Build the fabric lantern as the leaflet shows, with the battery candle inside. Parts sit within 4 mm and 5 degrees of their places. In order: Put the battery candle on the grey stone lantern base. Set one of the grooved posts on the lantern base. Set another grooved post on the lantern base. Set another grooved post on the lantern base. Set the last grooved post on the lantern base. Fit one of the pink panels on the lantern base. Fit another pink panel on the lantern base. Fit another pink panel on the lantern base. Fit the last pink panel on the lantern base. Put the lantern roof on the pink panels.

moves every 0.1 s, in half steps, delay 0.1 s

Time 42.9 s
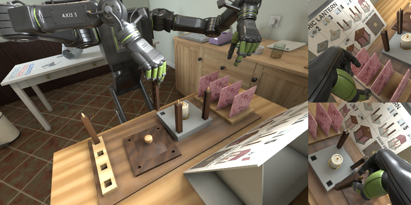C536 R496558361494599514589511457003t515533623i516560625m507545563r490543555l478542551e403509371 L569561391476597500505501600035t515488625i515419625m506457574r490460566l479461559e577549481

R582502551505414504500e612540497
R589502557505414504500e633538512
R592508558504422502500e642538527
R585516555501436502500e634530540
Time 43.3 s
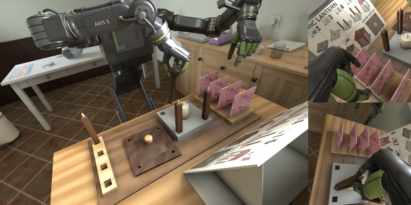C536 R512559371484598512598515511003t515533623i516560625m507545563r490543555l478542551e422515371 L569561391476597500505501600035t515488625i515419625m506457574r490460566l479461559e577549481

R566522543501456502500e604524544
R538526526500478500500
R514526512
R501514502499500498500
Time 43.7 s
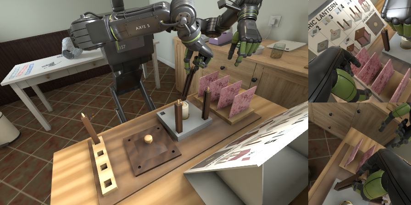C536 R527564380479597507588516544003t515533623i516560625m507545563r490543555l478542551e444521379 L569561391476597500505501600035t515488625i515419625m506457574r490460566l479461559e577549481

R497504500
hold
hold
R497498502
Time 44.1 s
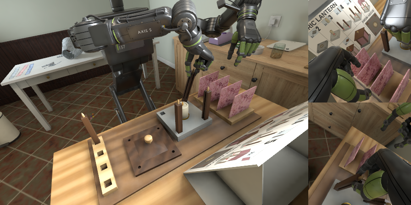C536 R528566380479598507588516545003t515533623i516560625m507545563r490543555l478542551e445522379 L568561391476597500505501600035t515488625i515419625m506457574r490460566l479461559e577549481

hold
hold
R499502498503498498500
R500506497
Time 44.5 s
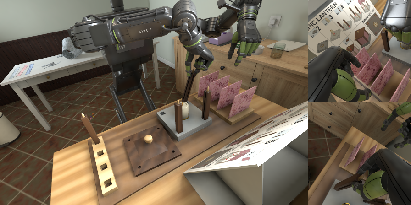C536 R528566380479598507588516544003t515533623i516560625m507545563r490543555l478542551e445522379 L569561391476597500505501600035t515488625i515419625m506457574r490460566l479461559e577549481

R500506500
R501504502
R504502499
R504502499
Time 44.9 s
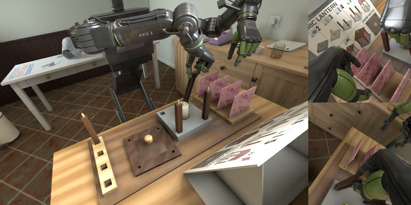C536 R529568380480598508588514545003t515533623i516560625m507545563r490543555l478542551e446524379 L569561391476597500505501600035t515488625i515419625m506457574r490460566l479461559e577549481

R500504500
R496504501
R490504503499500496500
R488502504500500493500
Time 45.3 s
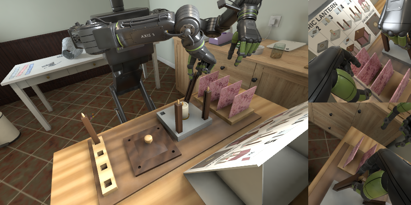C536 R530569380480598508588514546003t515534623i516560625m507545563r490543555l478542551e447524380 L569561391476597500505501600035t515488625i515419625m506457574r490460566l479461559e577549481

R490500503498500494500
R494498502
hold
hold
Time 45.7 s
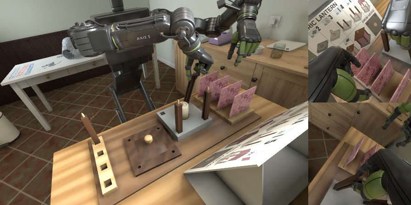C536 R528570380484598507588512545003t515534623i516560625m507545563r490543555l478542551e443525378 L569561391476597500505501600035t515488625i515419625m506457574r490460566l479461559e577549481

hold
hold
hold
R494496502
hold
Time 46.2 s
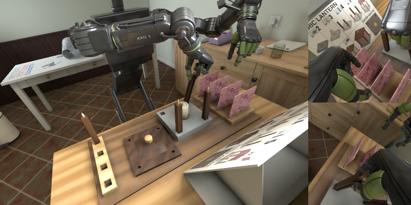C536 R528570380483598507588512545003t515534623i516560625m507545563r490543555l478542551e443525378 L569561391476597500505501600035t515488625i515419625m506457574r490460566l479461559e577549481

hold
R496498501500500497500
R484502505497500490500
R470504510494500482500
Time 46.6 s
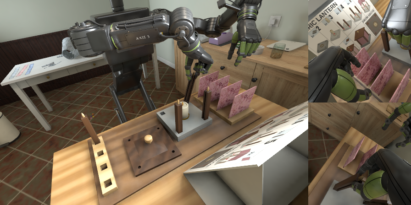C536 R527570380487599506589509545003t515534623i516560625m507545563r490543555l478542551e440525376 L569561391476597500505501600035t515488625i515419625m506457574r490460566l479461559e577549481

R463506511493500478500
R466508511496500478500e433508476
R477508510496500485500e459506486
R489508506
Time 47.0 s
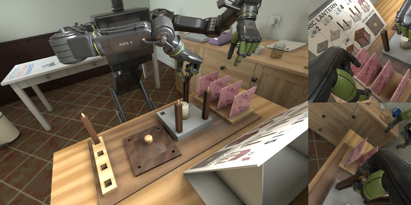C536 R522572382501600501589499545003t515534623i516560625m507545563r490543555l478542551e426527371 L568561391476597500505501600035t515488625i515419625m506457574r490460566l479461559e577549481

hold
hold
hold
hold
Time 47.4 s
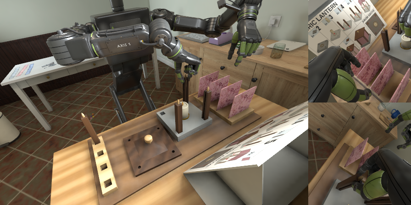C536 R522572382501600501589499545003t515534623i516560625m507545563r490543555l478542551e426527370 L569561391476597500505501600035t515488625i515419625m506457574r490460566l479461559e577549481

hold
hold
R498500501
hold
R497500500
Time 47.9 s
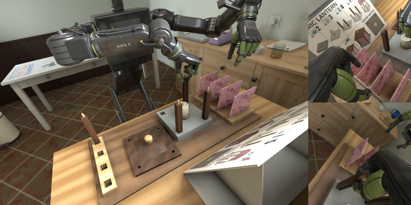C536 R522572382501600501589499545003t515534623i516560625m507545563r490543555l478542551e426527370 L569561391476597500505501600035t515488625i515419625m506457574r490460566l479461559e577549481

hold
hold
R497502502t503523491i504477490
Rt501508498i501492498
R496504501t500499500i499501500
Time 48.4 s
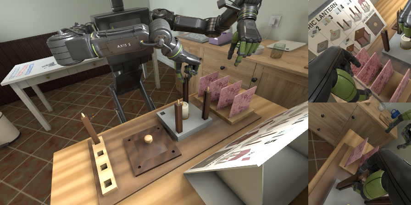C536 R522572382501600501589498545004t516533623i518560625m507545563r490543555l478542551e426527370 L569561391476597500505501600035t515488625i515419625m506457574r490460566l479461559e577549481

Rt499497500i497503500
Rt500495500i499505500
R498498501t500492500i500508500m500498503r500498504l500499504
Rm500497505l500499503
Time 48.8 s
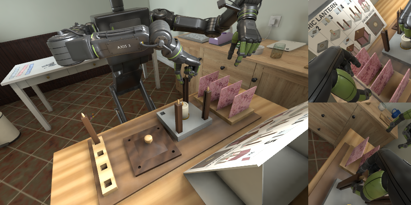C536 R521573382501600501589499545010t515529624i516564625m507545563r490543556l478542551e426528370 L569561391476597500505501600035t515488625i515419625m506457574r490460566l479461559e577549481

Rt500496500i500504500m499501507r500498507l501498506
Rm500500506l500499503
R498494501t500500501m500501506r500500503l500500503
Rm500500502r500500502l500500502
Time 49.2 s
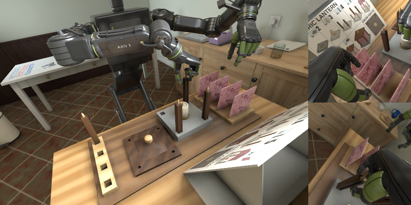C536 R522573382501600501589499545017t515524624i516570625m506544571r490541563l478540557e426528370 L569561391476597500505501600035t515488625i515419625m506457574r490460566l479461559e577549481

Rm500500502r500500502
Rm500500502r500500502
Rr500500502l501500501
Li500499500m500500501
Rr500499501 Lt500505501i501492501m499499512
Lt500514501i504484501m499487534
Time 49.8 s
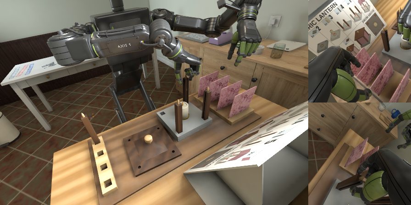C536 R522573382501600501589499545017t515524625i516570625m507543574r490541566l479539559e426528370 L569561391476597500505501600035t515488625i515419625m506457574r490460566l479461559e577549481

Lt500521499i505482500m499456547
Lt500519498i506484498m501442538
Li505491498m501456518
Lm501476502
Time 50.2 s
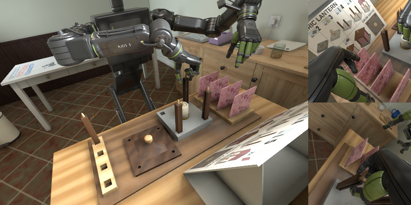C536 R522573382501600501589499545017t515524625i516570625m507543574r490540566l479540559e426528370 L569561391476597500505501600083t515508624i520399626m505421623r490460566l479461559e577549481

Lm501489500
Lm500493500
Rt500497500i500502500 Lt500496501i500502501m500502500
R496484501t500492500i500508500 Lt500483502i500512501m500511500
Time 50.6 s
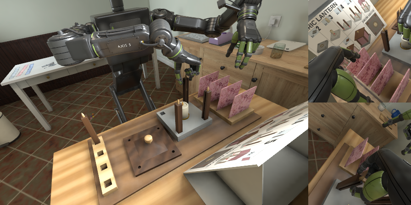C536 R522573382501600501589499545017t515524625i516570625m507543574r490540566l479540559e426528370 L569561391476597500505501600096t515512623i524395624m506395626r490460566l479461559e577549481

R496466501
R494450499i499506500 Lt500487501i500511500m500511500
R490442497 Lt500491499i500510499m500511499
R467442487e480470497 Lt500490500i500511500m500511500
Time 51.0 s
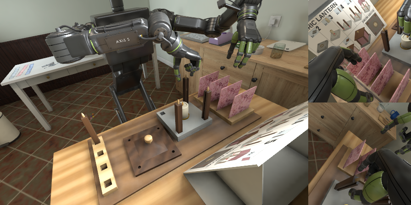C536 R521567382501600501589499545028t515517625i515577625m507543574r490540566l479540559e426525371 L569561391476597500505501600074t515496625i524407626m506406626r490460566l479461559e577549481

R443446475e454474493 Lt500489500i500511500m500512500
R418458462e429484489 Lt500489500i500512500m500512500
R397474455 Lt500491500i500512500m500512500
R388486450 Lt500495500i500507500m500504500
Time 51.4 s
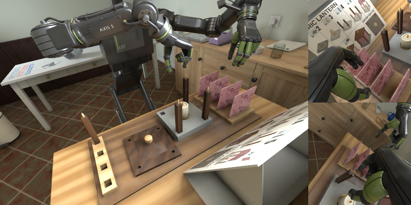C536 R511556377501600501589498545029t515516625i515578625m507544574r490540566l479540559e416520369 L569561391476597500505501600048t515484625i524421625m506421626r490460566l479461559e577549481

R387494448 Lt501497499m500503499
R388500450498500501500e410512504 Lt500497500i500503500m500504500
R388502450e410506511 Lt500496499m500503499
R387502451 Lt500501500i500502500m500501500
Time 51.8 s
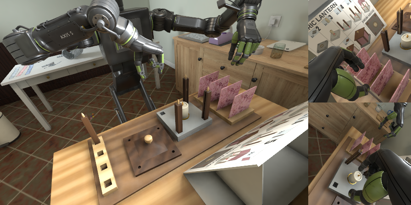C536 R487554366502600500589498545029t515516625i515578625m507544574r490540566l479540559e395522368 L569561391476597500505501600035t515478624i524428625m506428625r490460566l479461559e577549481

R387502451 Lt500497500i500502500m500502500
R388502450 Lt500500501i500501500m500500501
R387502448e440506521 Lt500496500i500503500m500501500
R388504450500500503500 Lt499500500i500499500
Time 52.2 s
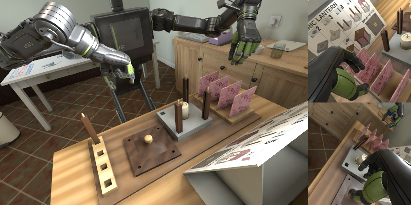C536 R459555353501600500589499545029t515516625i515578625m507544574r490540566l479540559e373526374 L568561391476597500505501600030t515476625i524431625m506430625r490460566l479461559e577549481

R391504450 Lt500500499i500499500m500501500
R403510456 Lt500501500
R419518464
R446528476
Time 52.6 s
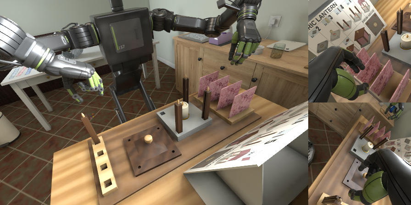C536 R439557344501600500589499545029t515516625i515578625m507544574r490540566l479540559e366527377 L568561391476597500505501600029t515475624i524431625m506431625r490460566l479461559e577549481

R472532486
R490524497
R497508502
hold
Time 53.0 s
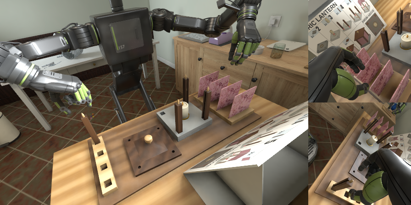C536 R431563340500600500589500545029t515516625i515578625m507544574r490540566l479540559e363530379 L568561391476597500505501600030t515475624i524431625m506431625r490460566l479461559e577549481

hold
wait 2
R501498502
R504500502 L501498504
hold
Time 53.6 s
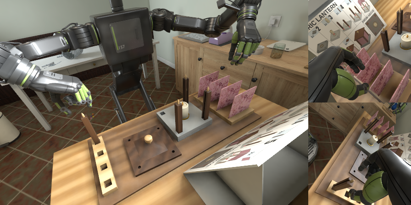C536 R431563340500600500589500545029t515516625i515578625m507544574r490540566l479540559e362530379 L568561391476597500505501600030t515475624i524431625m506431625r490460566l479461559e577549481

hold
hold
R498520501t500507500i500495500e500500500
R499542498
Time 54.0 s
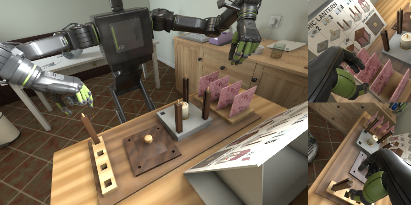C536 R432564340500600500589500545029t515516625i515578625m507544574r490540566l479540559e363530379 L569561391476597500505501600030t515475624i524431625m506431625r490460566l479461559e577549481

R500550500t500507500i500495500
R500544503t500505500i500495500
R500524503t500505500i500495500
R498506501t500505500i500495500
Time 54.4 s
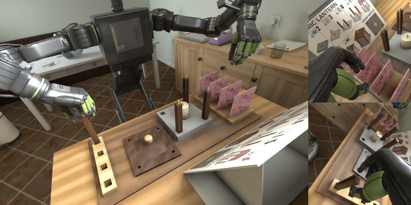C536 R432574339500600500589500545019t515524625i515572625m507543574r490540566l479540559e362533379 L569561391476597500505501600030t515475624i524431625m506431625r490460566l479461559e577549481

Rt500505500i500495500
Rt500505500i500495500
Rt499505500i500495500
Rt500505500i501495500
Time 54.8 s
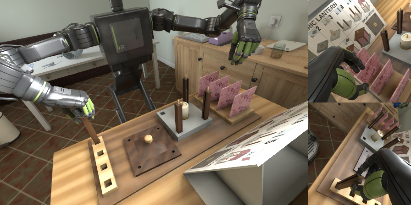C536 R432575339500600500589500545010t515530625i515566625m507543574r490540566l479540559e362533379 L569561391476597500505501600030t515475624i524431625m506431625r490460566l479461559e577549481

Rt500505500i501495500
Rt500501500i500499500
Rt501513496i501488496m500500498r500500499
R500498503t503525490i504476490m500500497r500500497l500500497
